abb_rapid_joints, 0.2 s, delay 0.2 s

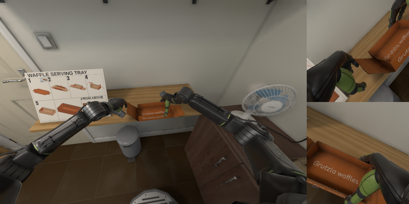R joints 55 39 -56 97 46 -66 54, 573 -134 39, 0 29 -96, 100 1 0, 96, tips 17 -16 121, 21 110 123, 4 106 126, -12 111 118, -28 100 105. L joints 51 42 -55 111 32 -61 42, 550 116 69, 27 -12 -96, -90 33 -29, 31, tips 15 -15 124, 15 -79 125, 6 -44 74, -10 -40 66, -22 -39 60. Torso joints 409. Base. Head -7 42. Camera 105 -10 525, 74 -9 -67, -12 -99 0
T_ROB_R: MoveAbsJ [54.9,38.5,-55.7,96.5,46.4,-66.0,53.6], vmax, fine, tool0;
T_ROB_R: g_MoveTo 96.0;
T_ROB_R: Set_thumb [16.6,-15.7,120.7];
T_ROB_R: Set_index [20.8,109.7,122.6];
T_ROB_R: Set_middle [3.8,106.5,126.2];
T_ROB_R: Set_ring [-12.0,111.3,118.4];
T_ROB_R: Set_little [-28.4,100.1,104.6];
T_ROB_L: MoveAbsJ [50.5,41.6,-55.3,111.2,32.0,-61.4,41.7], vmax, fine, tool0;
T_ROB_L: g_MoveTo 30.8;
T_ROB_L: Set_thumb [14.8,-15.2,124.3];
T_ROB_L: Set_index [15.3,-78.6,125.2];
T_ROB_L: Set_middle [6.2,-43.6,74.4];
T_ROB_L: Set_ring [-10.0,-40.1,66.2];
T_ROB_L: Set_little [-21.6,-39.0,59.6];
Set_torso [409.0];
Set_base [0.0,0.0,0.0];
Set_head [-6.9,41.9];

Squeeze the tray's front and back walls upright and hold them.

T_ROB_R: MoveAbsJ [54.9,38.2,-55.9,95.9,46.9,-66.2,53.2], vmax, fine, tool0;
T_ROB_R: g_MoveTo 93.7;
T_ROB_R: Set_thumb [14.6,-4.2,122.6];
T_ROB_R: Set_index [19.9,94.2,126.8];
T_ROB_R: Set_middle [4.0,95.8,127.3];
T_ROB_R: Set_ring [-12.1,111.9,118.2];
T_ROB_R: Set_little [-27.8,100.7,103.8];
T_ROB_L: MoveAbsJ [50.7,41.5,-55.3,111.3,32.0,-61.7,41.7], vmax, fine, tool0;
T_ROB_L: g_MoveTo 31.0;
T_ROB_L: Set_thumb [14.8,-15.4,124.4];
T_ROB_L: Set_index [15.2,-78.5,124.8];
T_ROB_L: Set_middle [6.2,-43.2,74.4];
T_ROB_L: Set_ring [-10.3,-40.2,66.5];
T_ROB_L: Set_little [-21.1,-39.1,58.8];
Set_base [0.2,0.1,0.0];
